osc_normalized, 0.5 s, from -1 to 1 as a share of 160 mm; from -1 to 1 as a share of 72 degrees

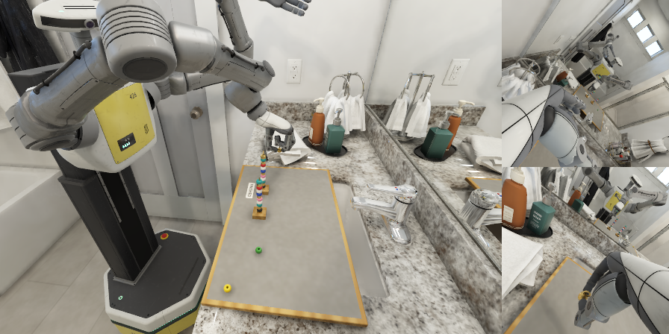R 624 70 122, 4 1 -100, 99 13 4, 2, tips 18 38 122, 19 65 123, 7 48 73, -11 45 65. L 609 230 551, 50 -85 -19, -77 -53 35, 104, tips 9 10 133, 25 -112 135, 7 -113 135, -11 -113 131. Base. Camera 717 -609 512, -23 80 -55, 97 26 -2

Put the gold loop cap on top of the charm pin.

[-0.010, -0.550, 0.354, 0.001, 0.004, 0.096, 1.00, 0.000, 0.016, -0.004, 0.005, -0.012, -0.005, 0.000, -0.001, -0.007, 0.001, 0.007, -0.010, 0.000, 0.000, 0.000, 0.000, 0.000, 0.000, -1.00, 0.000, 0.000, 0.000, 0.000, 0.000, 0.000, 0.000, 0.000, 0.000, 0.000, 0.000, 0.000, 0.000, 0.000, 0.000]
